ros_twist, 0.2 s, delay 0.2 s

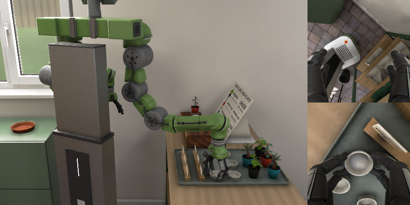R 77 -598 25, 0 -1 -100, 42 91 -1, 42, tips 19 -28 147, 18 29 147, -18 30 147, -18 -29 147. L 339 149 117, 0 0 -100, 87 -49 0, 126, tips 18 74 147, 18 -74 147, -18 -74 147, -18 74 147. Base. Camera -1218 -906 797, 86 41 -31, 43 -90 -1

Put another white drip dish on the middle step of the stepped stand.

right_twist: {linear: {x: 0.135, y: 0.049, z: 0.125}, angular: {x: 0.00, y: 0.00, z: 0.00}}
right_gripper: {position: 0.025}
right_thumb: {thumb_x: 0.000, thumb_y: 0.000, thumb_z: 0.000}
right_index: {index_x: 0.000, index_y: 0.000, index_z: 0.000}
right_middle: {middle_x: 0.000, middle_y: 0.000, middle_z: 0.000}
right_ring: {ring_x: 0.000, ring_y: 0.000, ring_z: 0.000}
left_twist: {linear: {x: 0.000, y: 0.000, z: 0.000}, angular: {x: 0.00, y: 0.00, z: 0.00}}
left_gripper: {position: 0.126}
left_thumb: {thumb_x: 0.000, thumb_y: 0.000, thumb_z: 0.000}
left_index: {index_x: 0.000, index_y: 0.000, index_z: 0.000}
left_middle: {middle_x: 0.000, middle_y: 0.000, middle_z: 0.000}
left_ring: {ring_x: 0.000, ring_y: 0.000, ring_z: 0.000}
cmd_vel: {linear: {x: 0.000, y: 0.000}, angular: {z: 0.00}}
